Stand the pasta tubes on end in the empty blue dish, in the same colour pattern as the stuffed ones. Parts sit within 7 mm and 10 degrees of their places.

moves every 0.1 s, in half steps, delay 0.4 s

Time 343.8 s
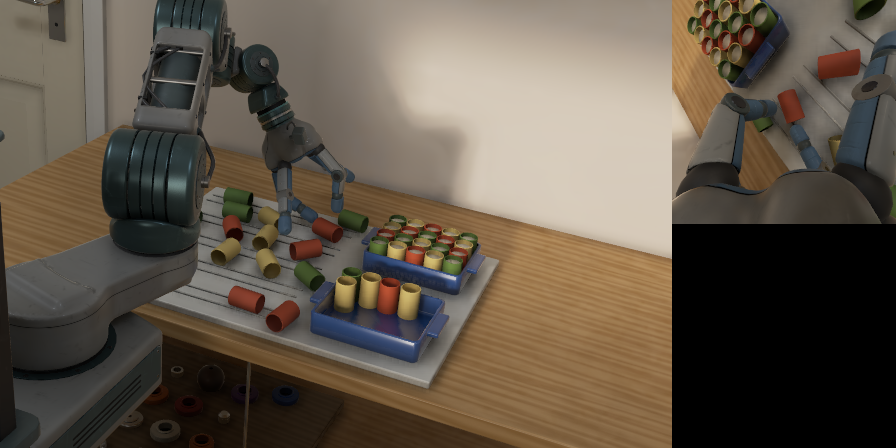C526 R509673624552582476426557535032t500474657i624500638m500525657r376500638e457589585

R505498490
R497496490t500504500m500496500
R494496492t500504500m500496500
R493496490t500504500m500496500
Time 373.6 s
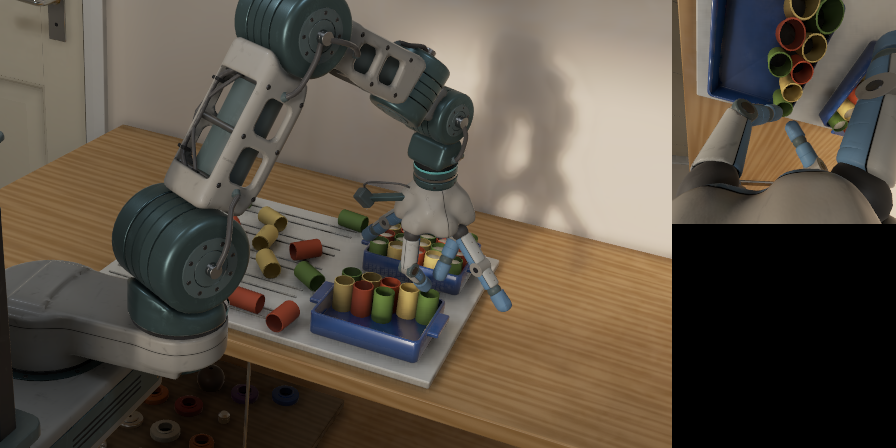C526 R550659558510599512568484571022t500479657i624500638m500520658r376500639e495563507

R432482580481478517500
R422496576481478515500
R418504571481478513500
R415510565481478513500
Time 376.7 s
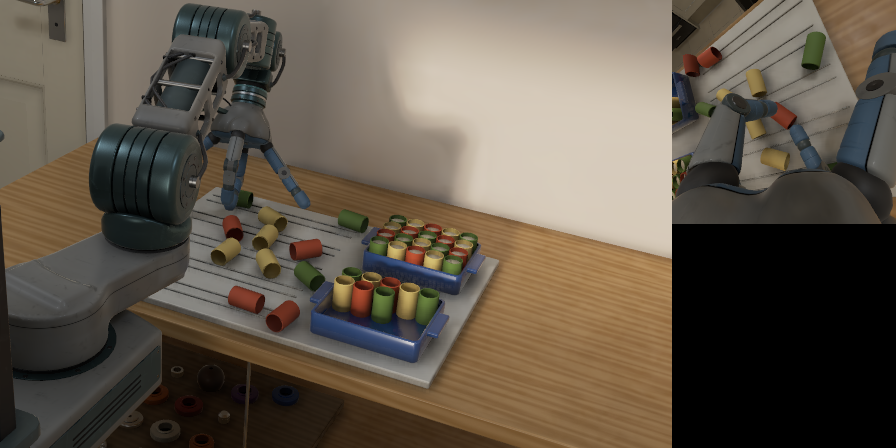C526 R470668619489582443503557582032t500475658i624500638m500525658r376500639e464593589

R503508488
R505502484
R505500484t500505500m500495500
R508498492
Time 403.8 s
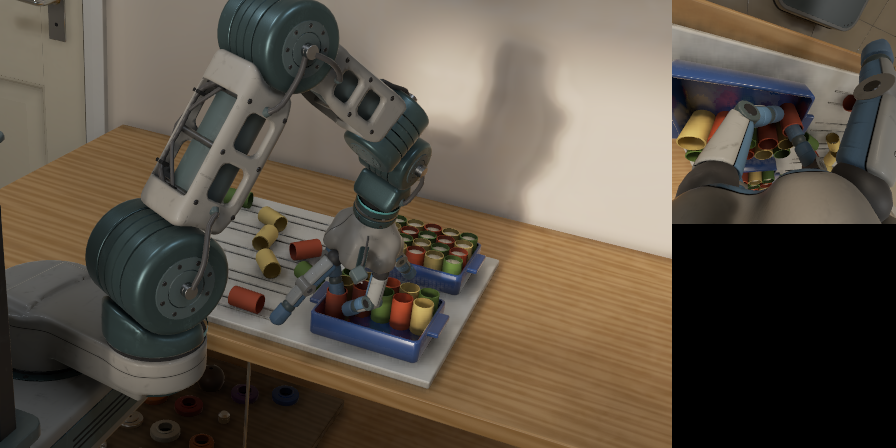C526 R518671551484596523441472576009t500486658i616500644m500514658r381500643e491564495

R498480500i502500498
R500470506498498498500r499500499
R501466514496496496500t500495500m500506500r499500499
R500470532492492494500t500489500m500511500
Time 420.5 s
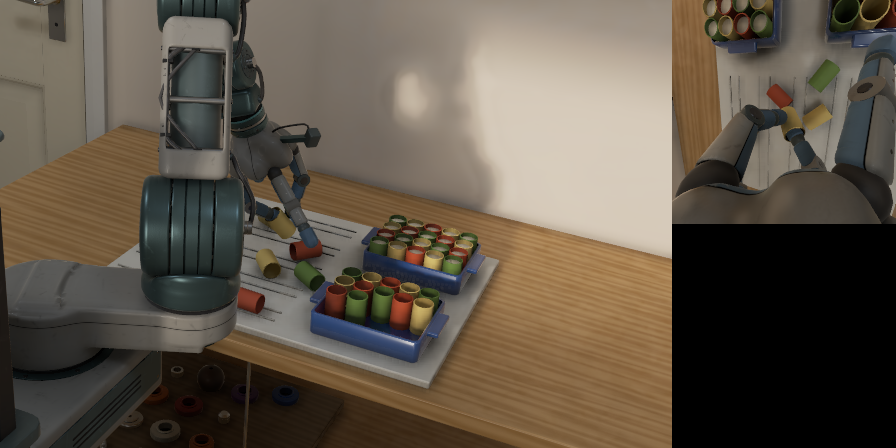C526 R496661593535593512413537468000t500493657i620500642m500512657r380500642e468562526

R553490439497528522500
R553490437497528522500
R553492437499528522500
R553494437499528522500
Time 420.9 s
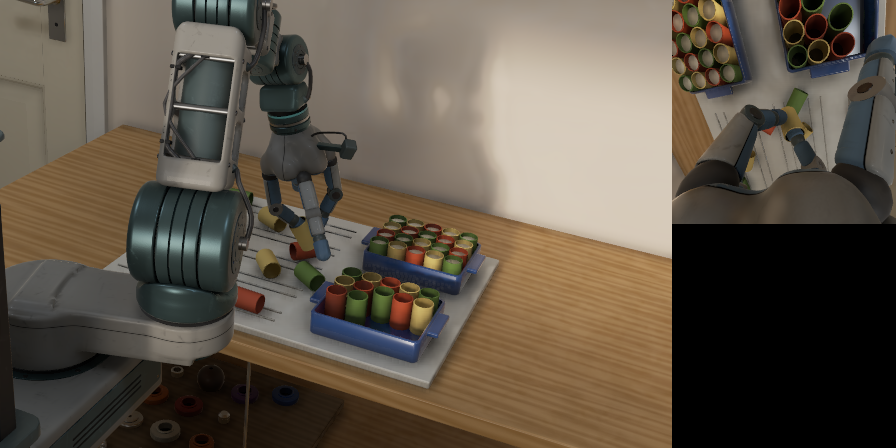C526 R507658579521598501403521487000t500493657i620500642m500512657r380500642e475561518

R553494437499530522500
R553496439501530522500
R551498439503528520500
R547500439505526520500
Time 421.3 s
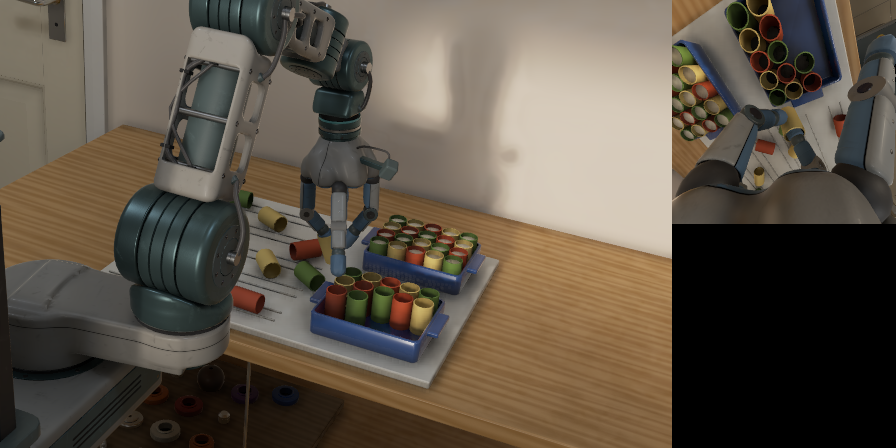C526 R518657566505600497400505508000t500493657i620500642m500512657r380500642e483561511

R541502450505522518500
R534504460503518514500
R523508473502512508500
R513510483
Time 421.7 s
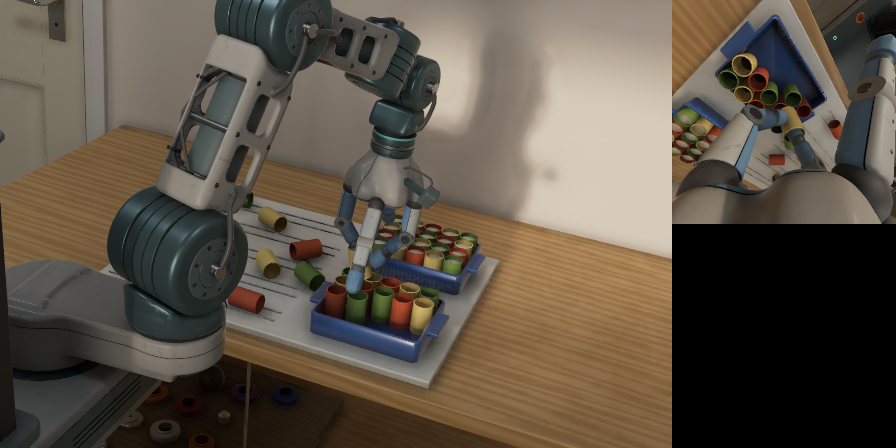C526 R528656552489599500405490529000t500493657i620500642m500512657r380500642e491562504

R506506492500502502500
Rt500501500m500496498
hold
hold
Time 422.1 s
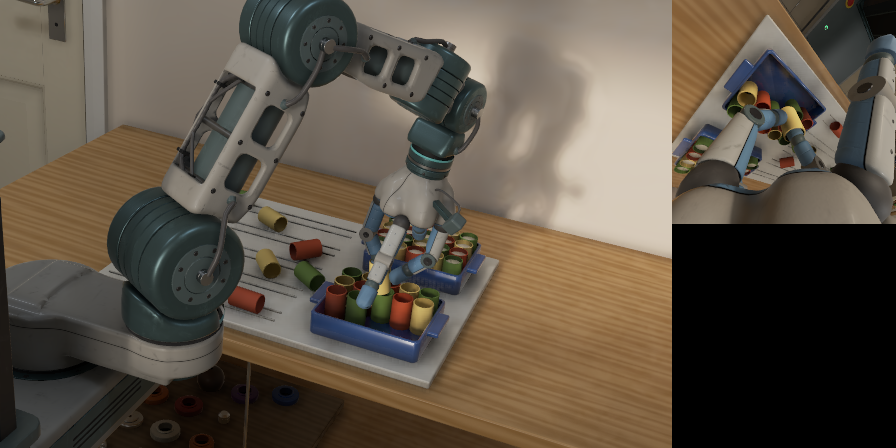C526 R533657546483598503409483537000t500493657i620500642m500512657r380500642e496564501

hold
hold
hold
R502514500502500508500
R504530498505500514500
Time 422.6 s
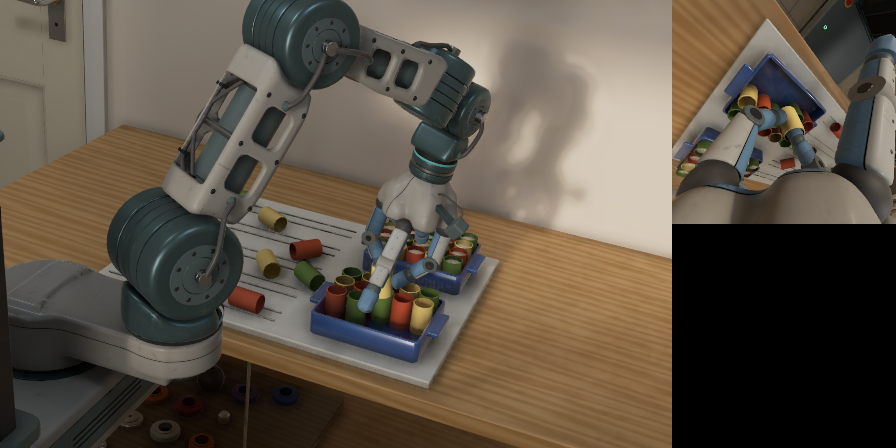C526 R534658546482598503409482538000t500492658i620500642m500511657r380500642e496564501

R504536500505500510500
R500532500502500504500
R496532502502500504500e516518503
R498534504502500506500e520522505
R498534506502500506500
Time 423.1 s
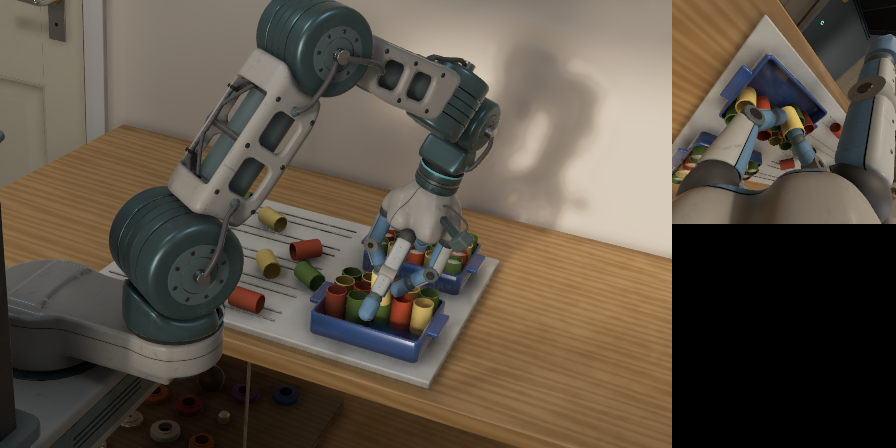C526 R534663546476597505410476537000t500492658i620500642m500511657r380500642e501567502

R496530506502500506500
R498524504502500506500
R500518500502502504500m500498499
R500510500502500502500t500501500m500499500
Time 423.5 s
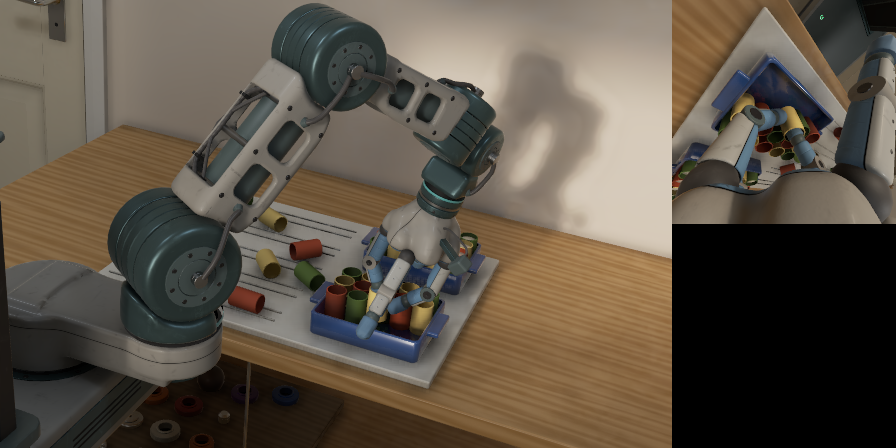C526 R533670546472596506411472537000t500492658i620500642m500511657r380500642e505571503

R502502500502500502500t500499500m500501500
R504496500502500508500t500496500m500503500
R504494500505500514500t500495500m500504500
R504496498505500512500
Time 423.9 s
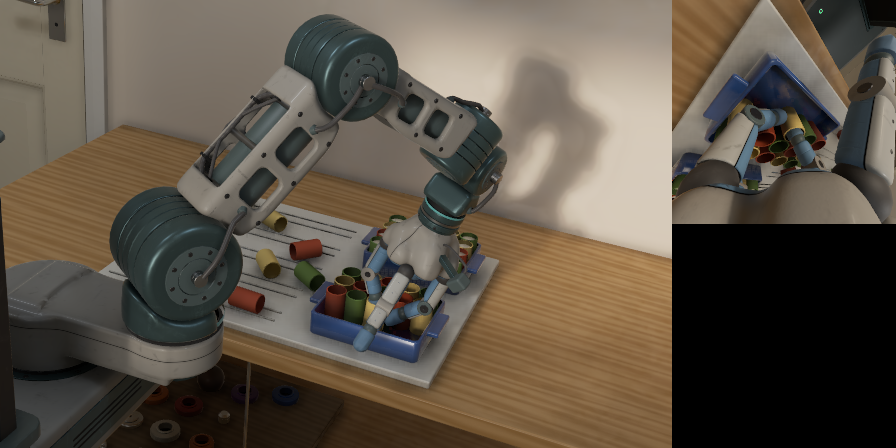C526 R533674547469595508412468536000t500493658i620500642m500511657r380500642e508573504

Rt500496500i502500499m500501500r498500499
Ri503500497m500499500r497500497
Rm500499500
R500498500i503500497r497500497
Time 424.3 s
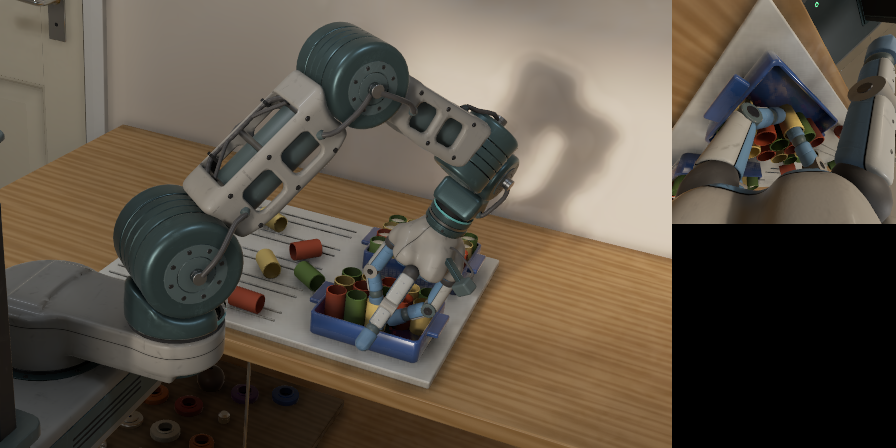C526 R534673547462592511415461536008t500488658i620500642m500515657r380500642e512575504

R500488500
R498476500
R496460504i501500499r499500499
R493448510500500496500t500494500m500506500
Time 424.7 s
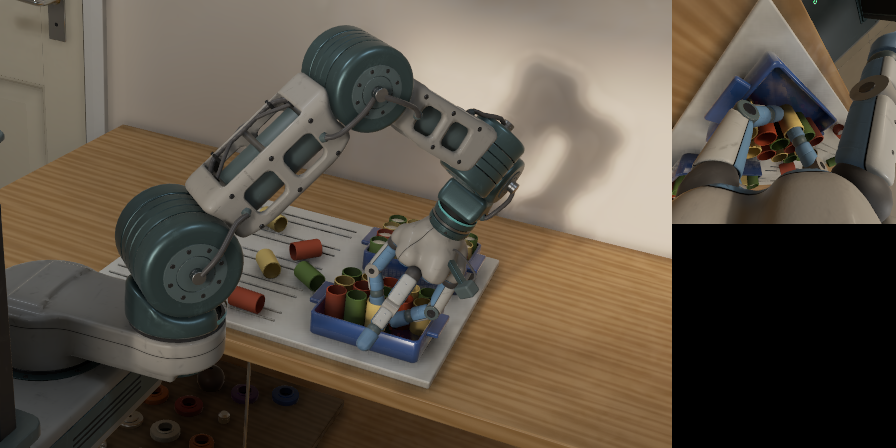C526 R534673547462592511415461536010t500486658i623500640m500514657r377500640e512575504

R480446529497498488500t500489500m500511500
R463450552495496482500
R448460573493494476500
R441472585493494474500
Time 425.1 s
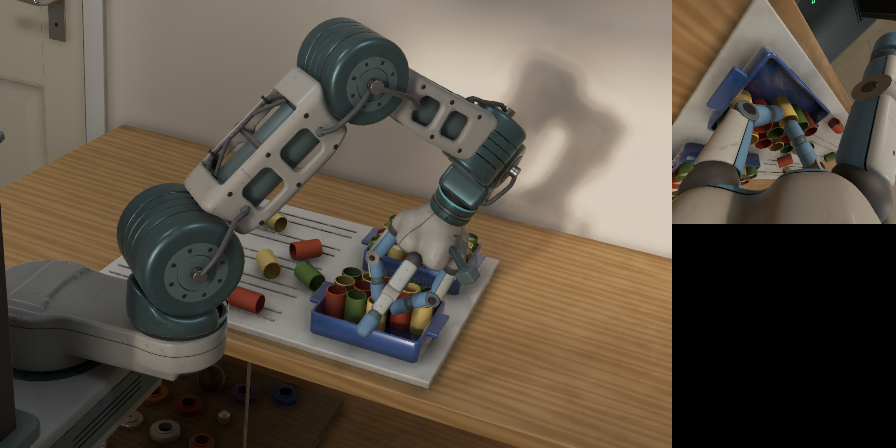C526 R533665548463592511415462536011t500485658i624500638m500515657r376500638e509572503

R437482590493494474500
R435490592494494472500
R435496592494494472500
R435500590495494474500
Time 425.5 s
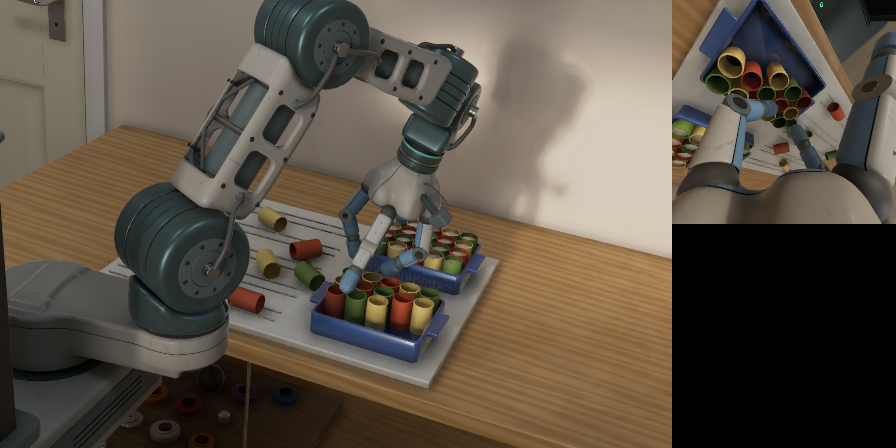C526 R524656562478597505409478534031t500475658i624500638m500525657r376500638e495564509

R435504592495494474500
R435506592497494474500e454514571
R435508592496494472500
R437510590496496472500
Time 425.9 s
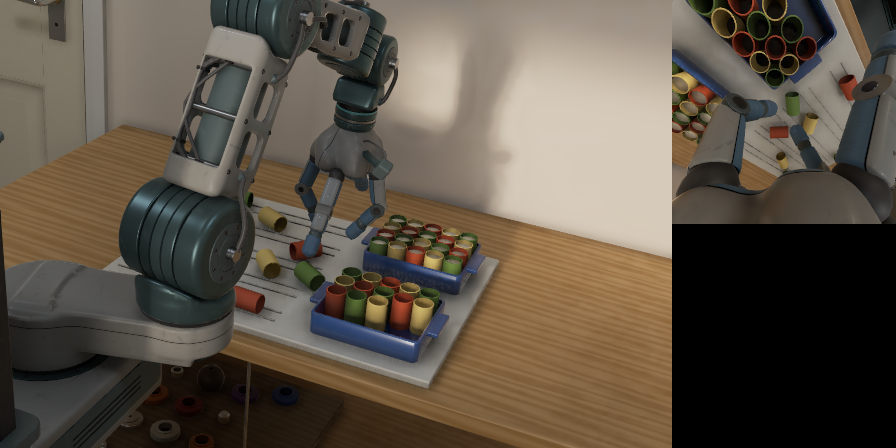C526 R510655581497600500405497530032t500475658i624500638m500525657r376500638e484562521

R437512592497494474500
R437514592497494474500
R437516590497496474500
R437518592497496474500
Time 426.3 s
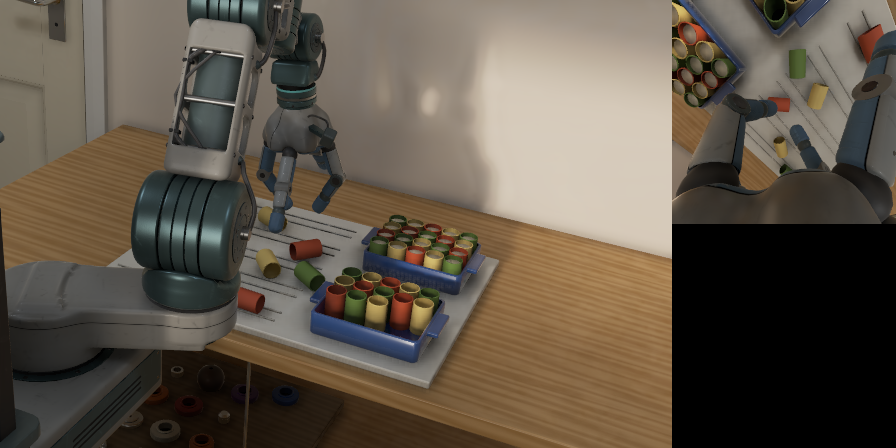C526 R497657601517599498405517527032t500475658i624500638m500525657r376500638e473565538

R437520592496494472500
R439522587498494472500
R444524581499494474500
R452524573499496476500
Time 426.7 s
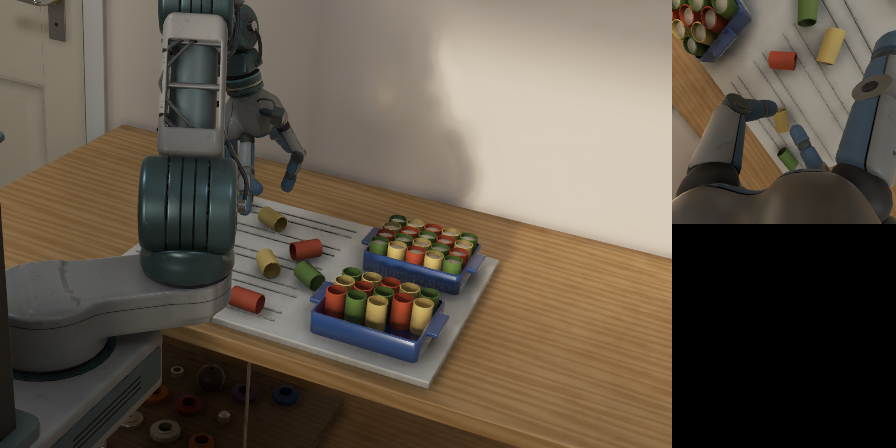C526 R484659621534594496409534522032t500475658i624500638m500525657r376500638e458572560

R461522562499496480500
R469520550499496484500
R482518533
R489516523502498496500
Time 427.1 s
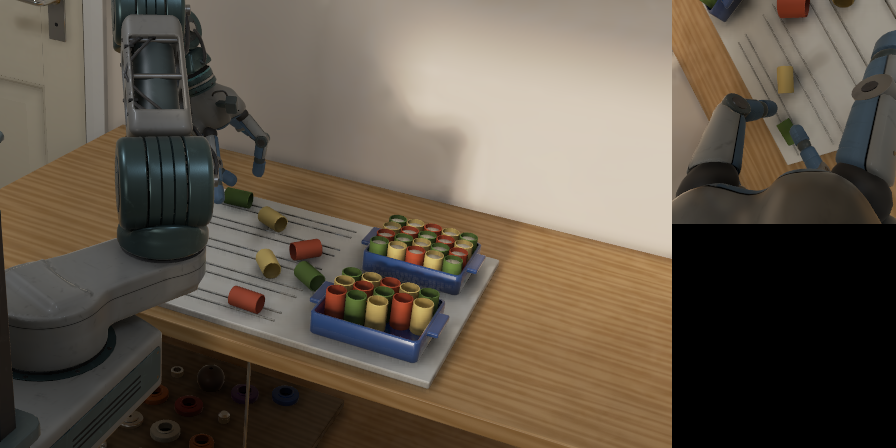C526 R472664638551586496416551518032t500475658i624500638m500525657r376500638e439583580

R497508510502500498500
hold
hold
hold
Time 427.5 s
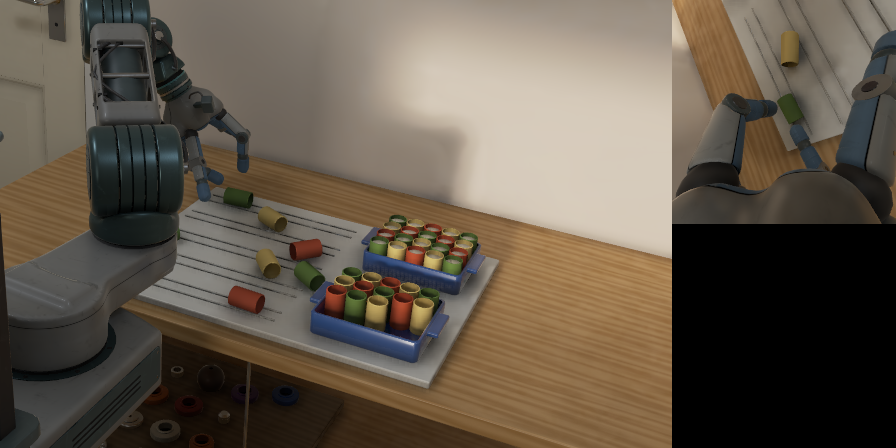C526 R467668646557582497419557516032t500475658i624500638m500525657r376500638e430591589

hold
hold
hold
R502514500
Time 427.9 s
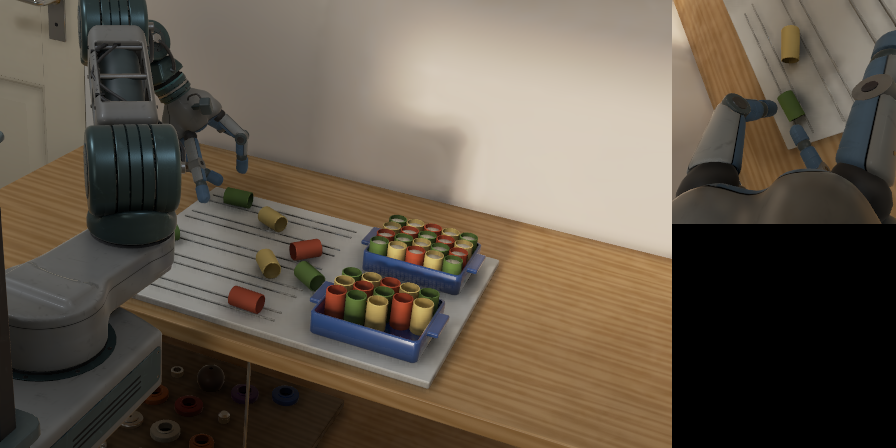C526 R467668647558582497420557517032t500475658i624500638m500525657r376500638e429591589

R504526500500502500500e506522504
R506530500
R508526498
R510516495
R512508495
R514502497
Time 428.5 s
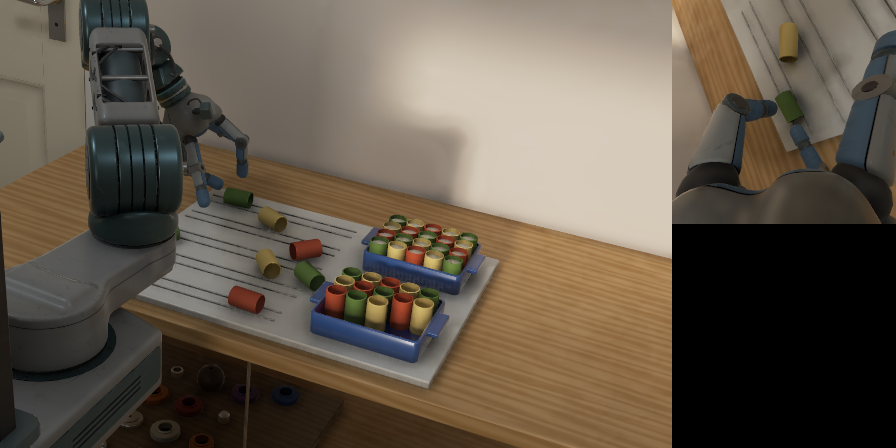C526 R467672647558582496420557518032t500475658i624500638m500525657r376500638e430595590

R516500495t500505500m500495500
R510498495
R502496494t500505500
R498496494t500506500m500495500
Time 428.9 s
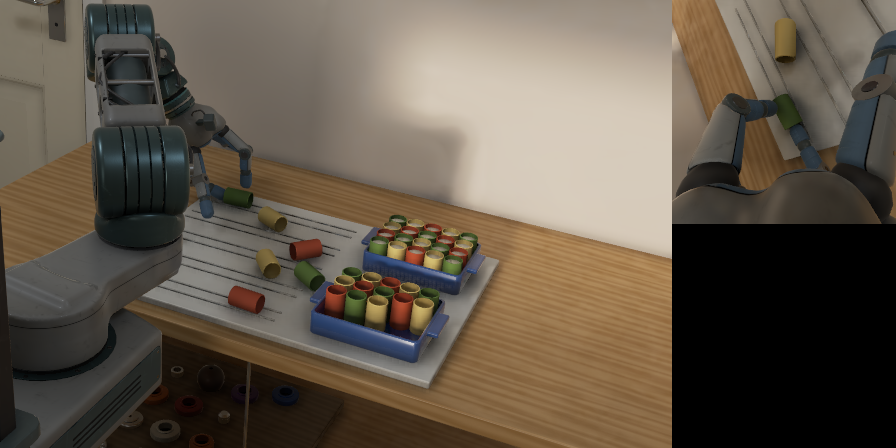C526 R469675646558582496420557518032t500475658i624500638m500525657r376500638e432595589

R500496494t500505500m500495500
R500496494t500506500m500495500
R498496496t500506500m500495500
R498496498t500506500m500495500
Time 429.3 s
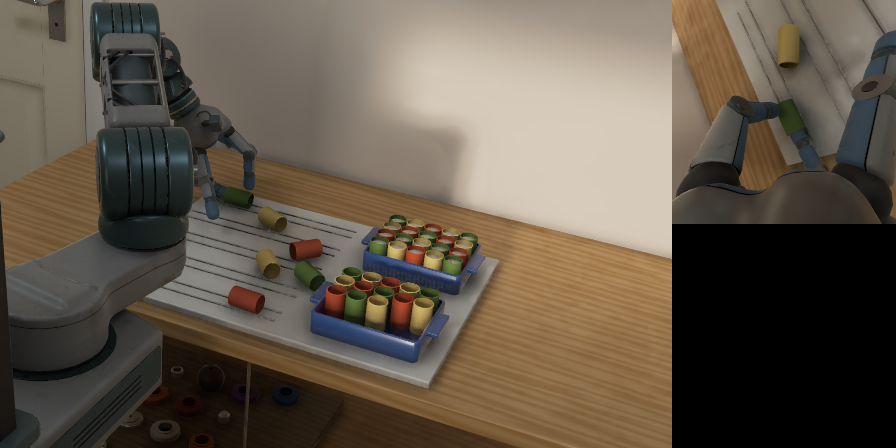C526 R471674645558582496420557518022t500480658i624500638m500521657r376500638e433594588

R500496498t500506500m500495500
R500496498t500501500m500497500
R500496500t500502498i499500501m500497498r501500501
R500494500t500502498i497500502r503500502
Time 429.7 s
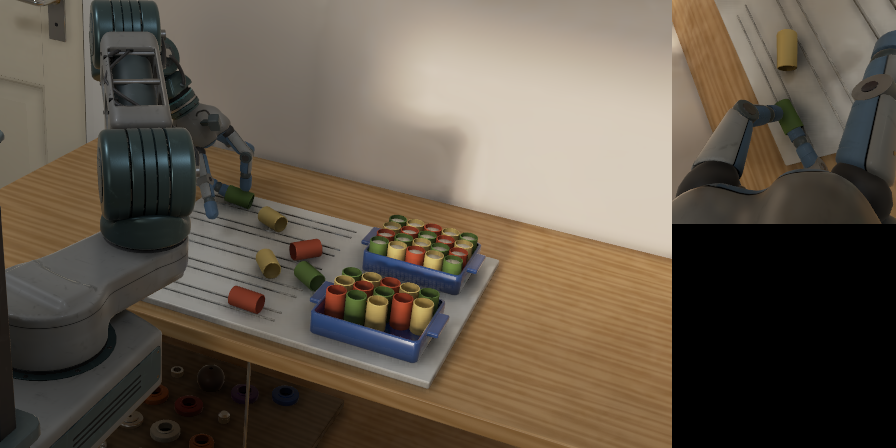C526 R471673644557582496420557518009t500487658i624500638m500515658r376500638e434593587

R500490500t500504498i497500503m500496498r503500503
R500482500i497500503r503500503
R502474498i495500504r505500504
R509468489500500504500i497500502r503500502
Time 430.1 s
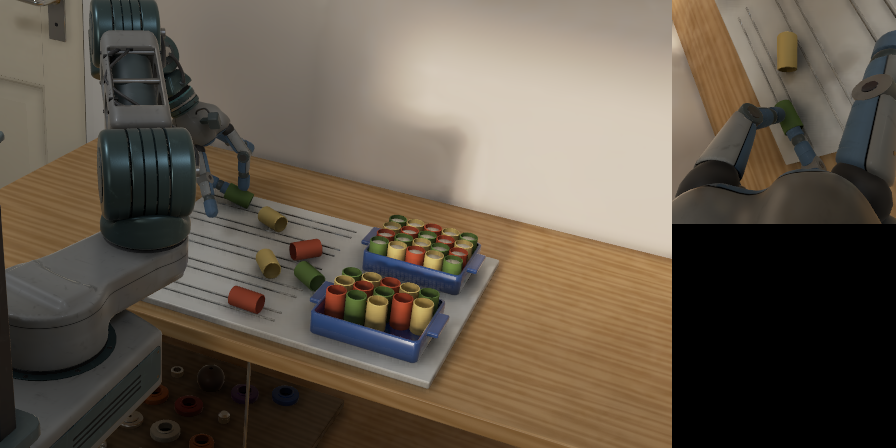C526 R471673644558582496420557518004t500490657i624500638m500512657r376500638e434592587

R519468475500502508500
R535472452501504512500i498500502r502500502
R548478433503504518500
R560482419503504520500e589450407
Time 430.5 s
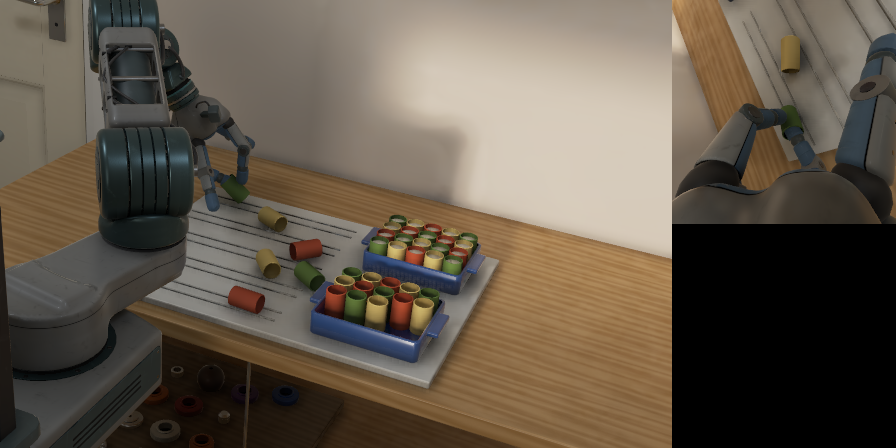C526 R471668643557582496420557517000t500492657i619500643m500511657r381500643e435589586

R561484413503506522500i500500499r500500499e589454399
R561486413503506522500i503500498r497500498e583454399
R561486411503506522500e577458400
R563488410503504522500
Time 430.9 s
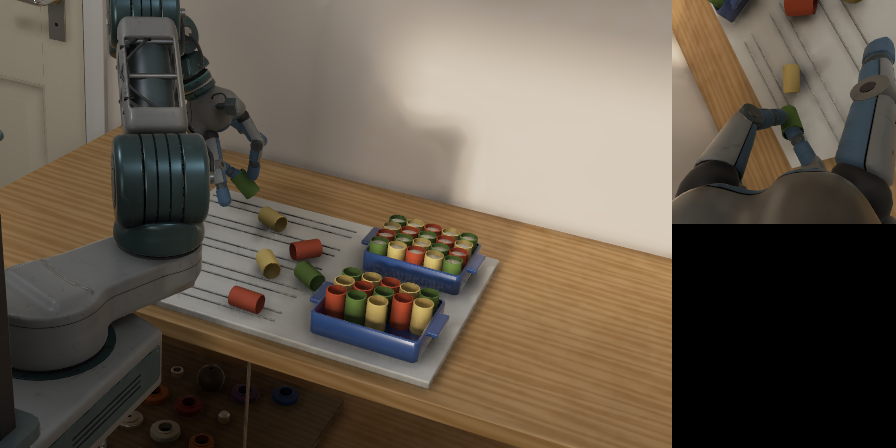C526 R479663632549587497415548520000t500492657i617500644m500511657r383500644e449578571

R563488410503504520500
R563490412503504520500
R561490415503506520500
R563490412505506520500
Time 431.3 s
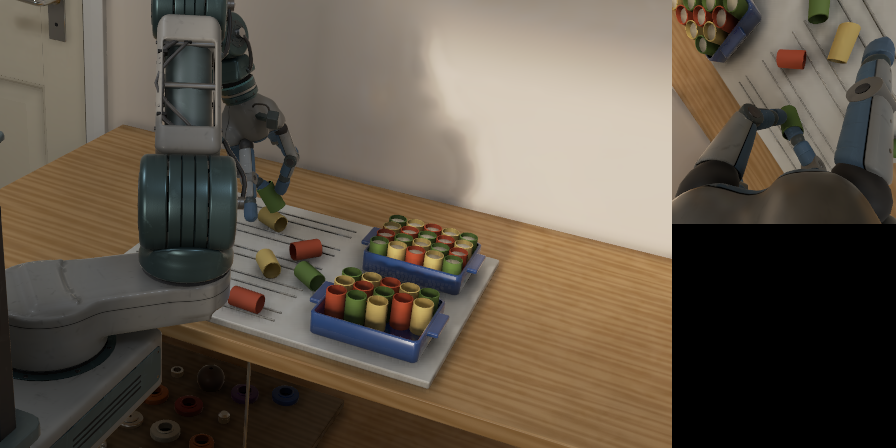C526 R492660613535594498409535525000t500492657i619500643m500511657r381500643e465569549

R563492412505504520500
R563492410505504520500
R563492412505506520500
R563494412505504520500
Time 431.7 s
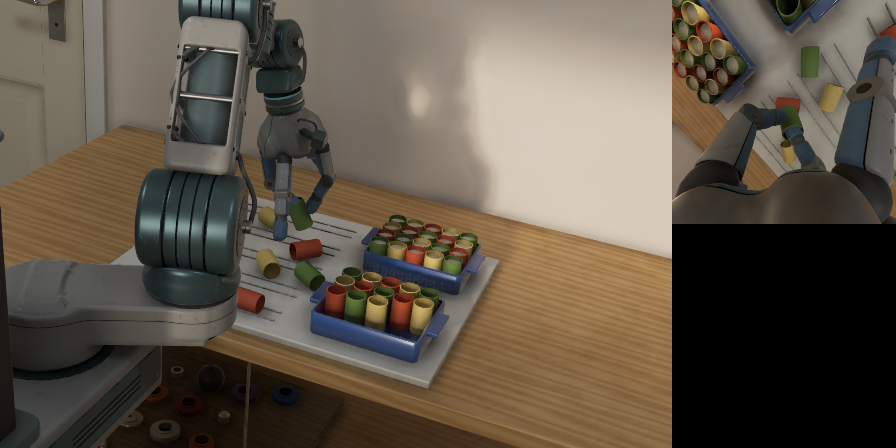C526 R505658594522598500407521529000t500492657i619500643m500511657r381500643e476563529

R563496412505504518500t500501500m500497499
R563496410505504518500
R561498413505504518500e537512446
R556500421505504518500t500502499m500498499
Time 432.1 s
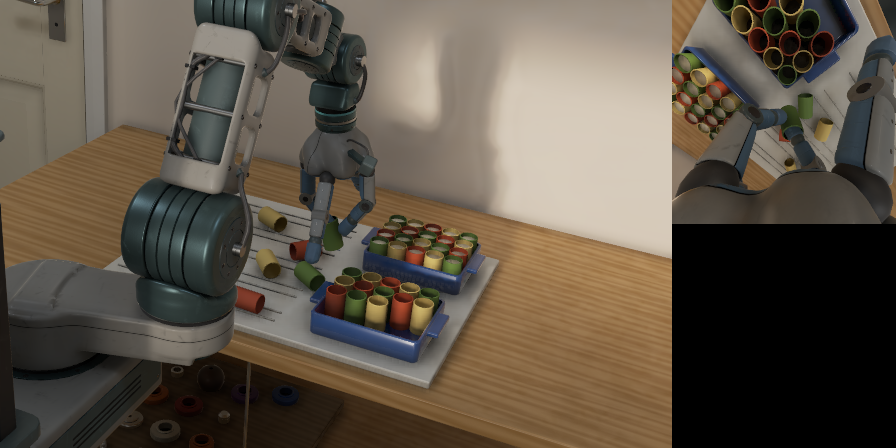C526 R518656575508600503406506532000t500492657i619500643m500511657r381500643e484561513

R550500429505504516500
R543502442503504514500
R533506452503504510500
R524508467502502506500
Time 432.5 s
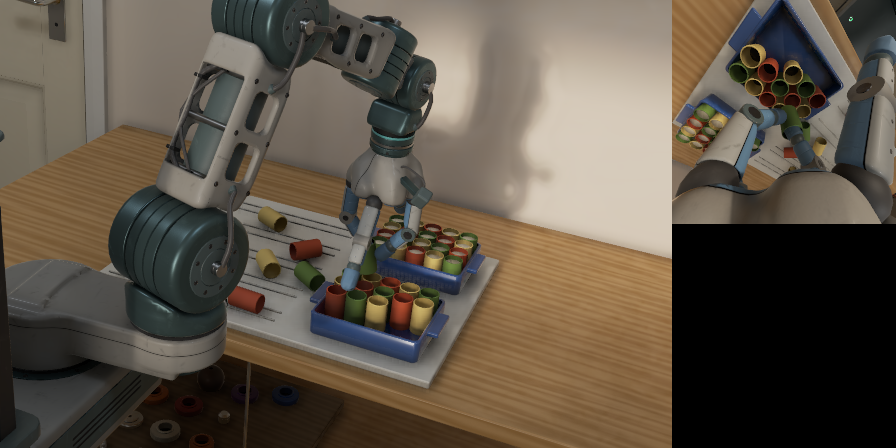C526 R531656556495600507407492535000t500492657i619500643m500510657r381500643e491562502

R515508479
hold
R502502498
hold
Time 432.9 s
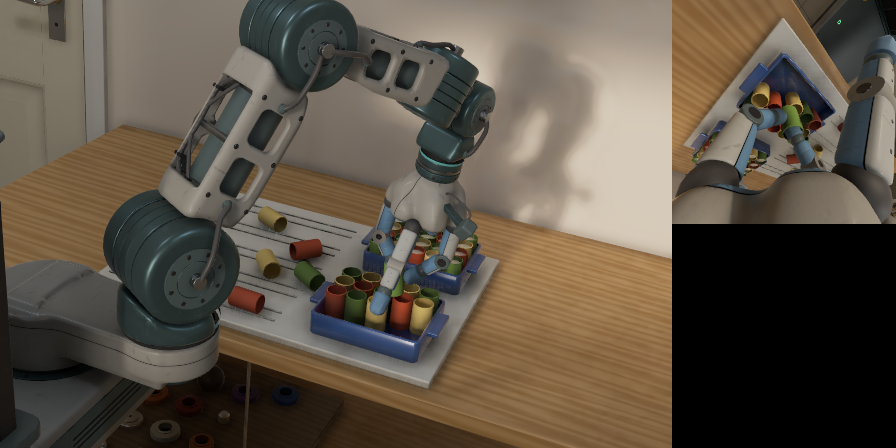C526 R539657544486598510409483537000t500492657i619500643m500510657r381500643e497564497

hold
hold
hold
hold
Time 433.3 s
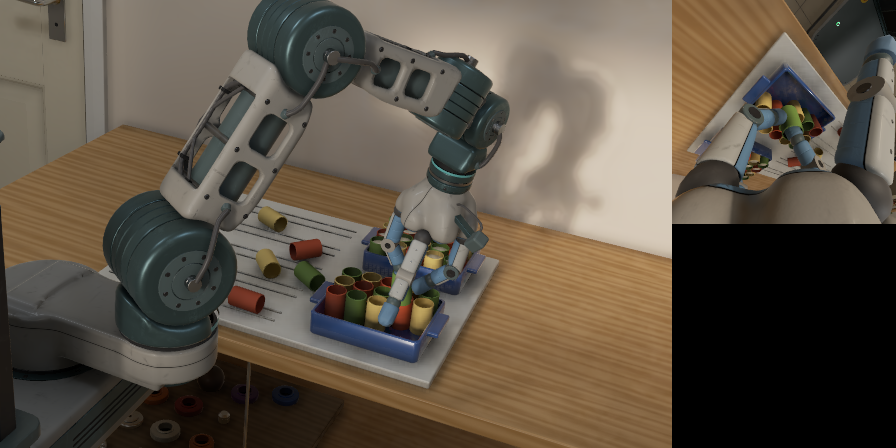C526 R540658542485598510409483537000t500492657i619500643m500510657r381500643e498565496

R500512500496500502500
R500522500494500502500
R500530502496500502500
R498530502
R498532504
R498534508
R496534508
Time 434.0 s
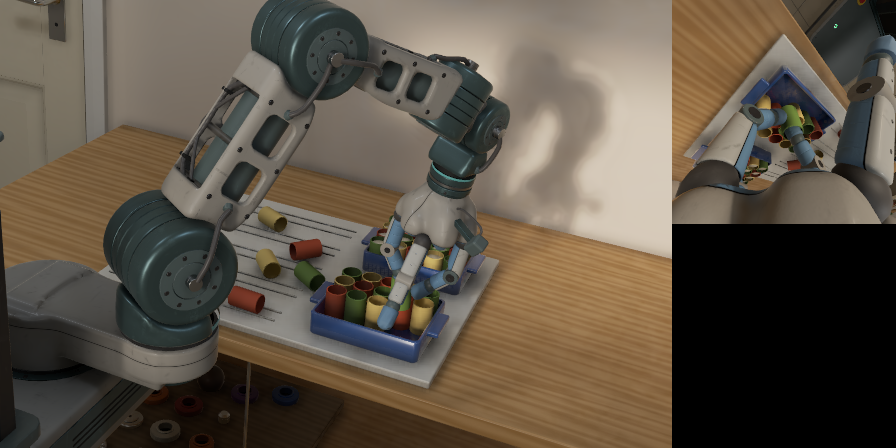C526 R540661542484598508409482537000t500492657i619500643m500510657r381500643e500566499

R498530508
R498522504
R498516502t500501500
R500510500m500499500
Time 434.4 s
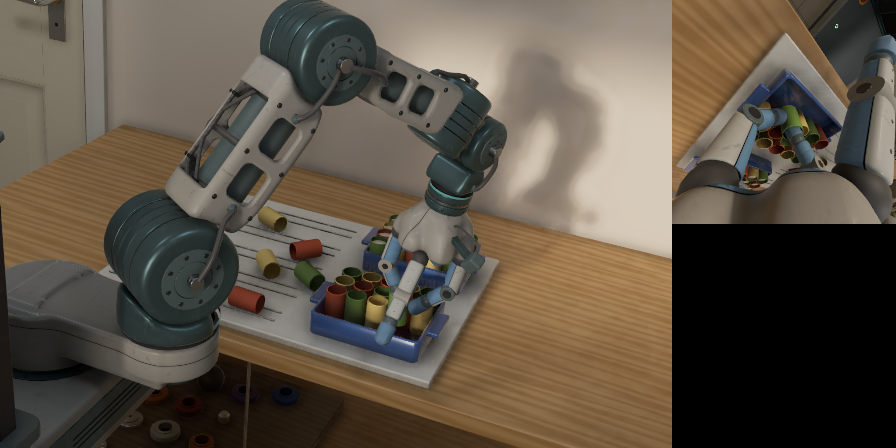C526 R540668543484598508409482537000t500492657i619500643m500510657r381500643e502568501

R502502500t500499500m500501500
R504496500t500496500m500504500
R504494498
R502494498
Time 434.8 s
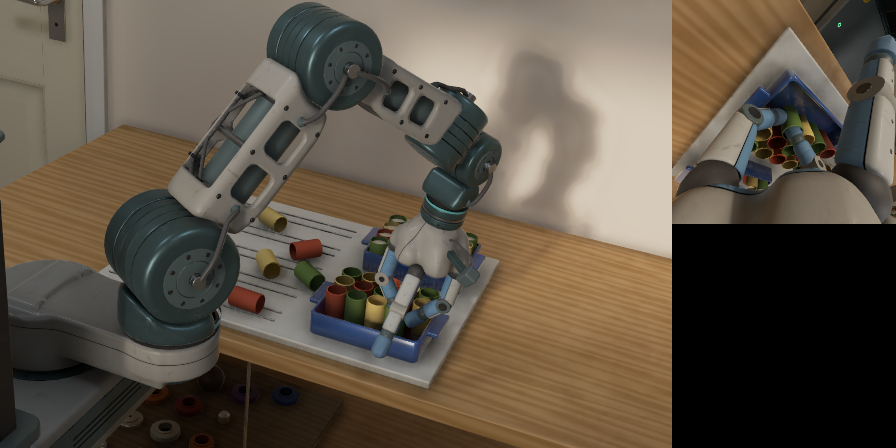C526 R540673544484598508409482537000t500492657i619500643m500510657r381500643e503570502

Rt500497500i502500498r498500498
Ri503500497r497500497
Rt500498500i504500496r496500496
Rm500500501
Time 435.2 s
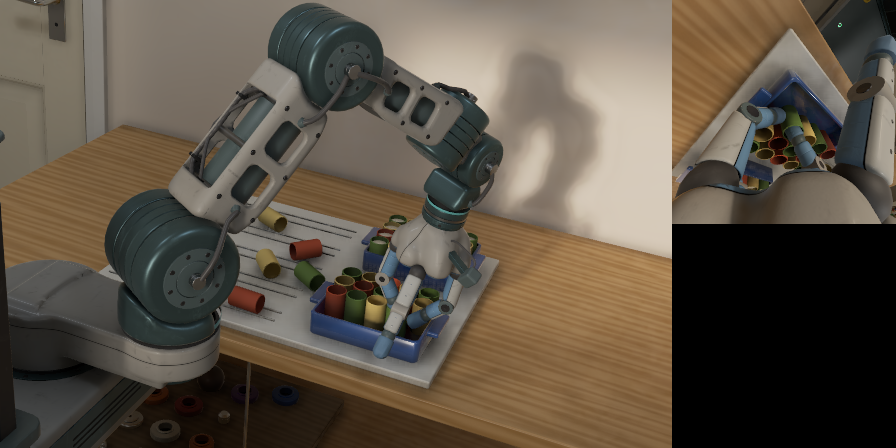C526 R540672544484598508409482537006t500489657i619500643m500513657r381500643e503569502

Ri502500498
R500494500
R500484500i501500499r499500499
R498474502498500498500
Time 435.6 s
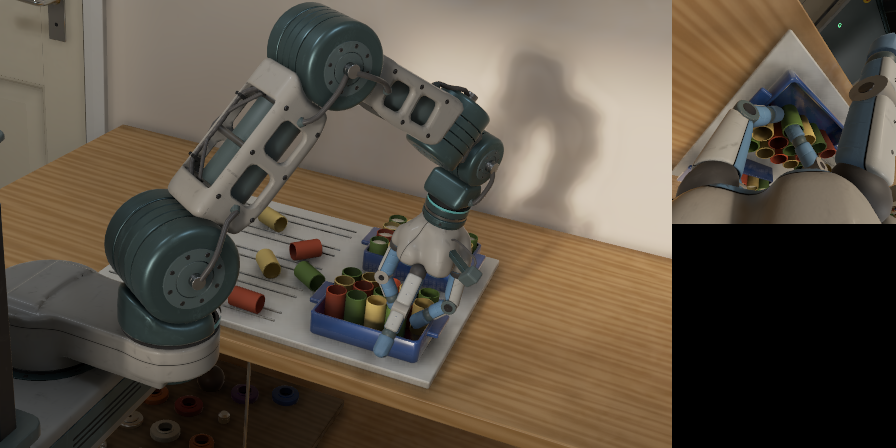C526 R540672544484598508409482537009t500486657i622500640m500514657r378500640e503569502

R492466502498500496500
R478464507496502492500t500491500m500509500
R458470510493504484500
R437478517489506477500
